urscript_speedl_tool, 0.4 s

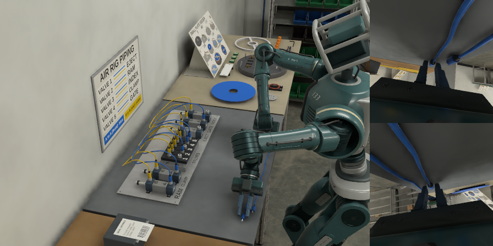R 356 1110 1750, 22 64 73, -96 -1 29, 19. L 183 1110 1195, -22 64 -74, 95 -2 -30, 19. Base. Camera 1129, -1 52 85, 100 2 0

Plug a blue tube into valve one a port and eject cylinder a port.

speedl(in_tool([0.007, -0.001, 0.005, 0.00, 0.00, 0.00]), a=5) # right
rq_move(254) # right
speedl(in_tool([0.004, -0.001, 0.004, 0.00, 0.00, 0.00]), a=5) # left
rq_move(255) # left
set_base([0.000, 0.000, 0.000])
